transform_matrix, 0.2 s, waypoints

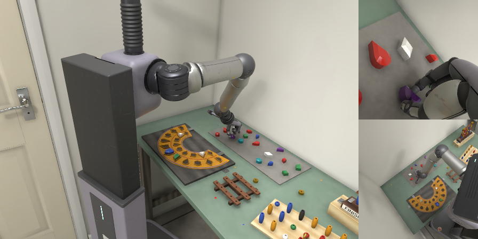R 521 -167 785, 0 0 -100, 93 -36 0, 4, tips 13 27 104, 14 50 105, 5 37 58, -8 34 52. Base. Camera -570 -684 1527, 69 54 -49, 62 -78 1
matrix: 0.361 0.933 -0.001 0.521 0.933 -0.361 0.002 -0.167 0.002 -0.002 -1.000 0.785; gripper: 0.004; thumb: 0.013 0.027 0.104; index: 0.014 0.050 0.105; middle: 0.005 0.037 0.058; ring: -0.008 0.034 0.052
base: 0.000 0.000 0.000

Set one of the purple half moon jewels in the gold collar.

matrix: 0.402 0.916 0.000 0.520 0.916 -0.402 -0.001 -0.164 -0.001 0.001 -1.000 0.806; gripper: 0.000; thumb: 0.014 0.037 0.100; index: 0.015 0.040 0.101; middle: 0.005 0.037 0.056; ring: -0.008 0.034 0.050
